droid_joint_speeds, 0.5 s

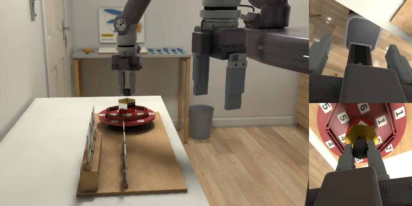R joints 48 39 47 61 0 34 -105, 353 -515 136, -1 1 -100, 84 -55 -1, 25. L joints -16 22 20 108 0 30 16, 404 89 273, 0 0 -100, 0 -100 0, 94. Torso joints 846. Base. Camera 771 620 444, -40 -87 -28, -91 41 1

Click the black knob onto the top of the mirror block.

[0.00, 0.10, -0.02, -0.07, 0.00, -0.02, 0.00, 1.00, 0.00, 0.00, 0.00, 0.00, 0.00, 0.00, 0.00, 0.00, 0.000, 0.000, 0.000, 0.000]
